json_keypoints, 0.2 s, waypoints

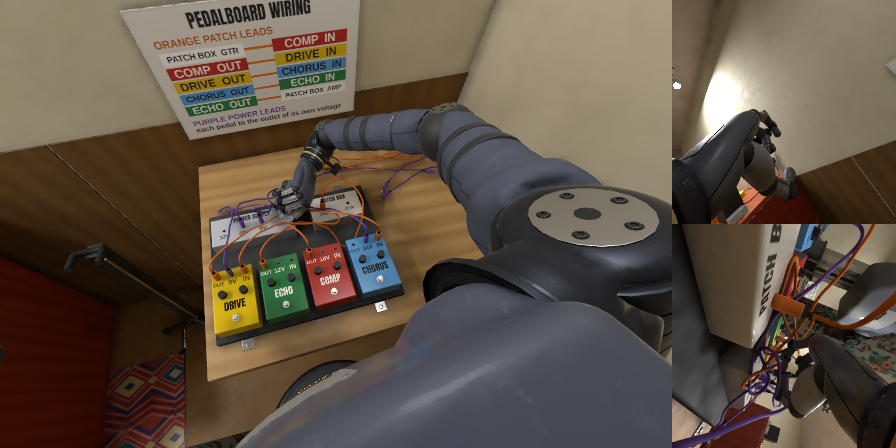R 513 -155 99, 25 90 -35, -96 27 1, 0, tips 16 36 107, 23 55 109, 7 45 62, -11 44 55, -23 43 50. L 520 285 368, 86 0 -50, -50 0 -86, 33, tips 15 -13 110, 15 -80 110, 7 -43 74, -10 -40 66, -21 -39 60. Base. Head -36 58. Camera 106 -40 672, 43 -31 -85, -59 -81 0
{"right": {"points": [483.4, -263.3, 140.6, 523.1, -157.8, 98.4, 503.8, -152.3, 98.6], "thumb": [16.3, 35.9, 106.9], "index": [23.3, 54.9, 108.6], "middle": [6.6, 45.2, 61.8], "ring": [-10.5, 43.5, 54.8], "little": [-22.5, 42.5, 50.0]}, "left": {"points": [416.6, 285.1, 427.9, 507.0, 285.0, 344.6, 533.8, 284.9, 390.8], "thumb": [14.9, -13.2, 109.7], "index": [15.2, -80.1, 110.4], "middle": [6.6, -43.1, 74.0], "ring": [-9.9, -40.3, 66.2], "little": [-21.5, -38.9, 59.7]}, "base": [0.0, 0.0, 0.000], "head": [-0.630, 1.015]}

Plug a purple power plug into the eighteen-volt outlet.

{"right": {"points": [479.0, -253.9, 133.1, 519.5, -148.3, 91.7, 500.3, -142.7, 92.0], "thumb": [18.3, 46.5, 100.8], "index": [20.5, 44.6, 101.8], "middle": [6.5, 45.2, 61.7], "ring": [-9.8, 43.7, 55.3], "little": [-21.5, 41.5, 51.0]}, "left": {"points": [416.7, 284.7, 428.2, 507.0, 284.3, 344.7, 534.1, 284.3, 391.4], "thumb": [14.3, -14.3, 109.8], "index": [14.7, -80.7, 110.2], "middle": [6.6, -43.1, 74.1], "ring": [-10.0, -40.2, 65.7], "little": [-21.4, -39.1, 59.8]}, "head": [-0.628, 1.014]}
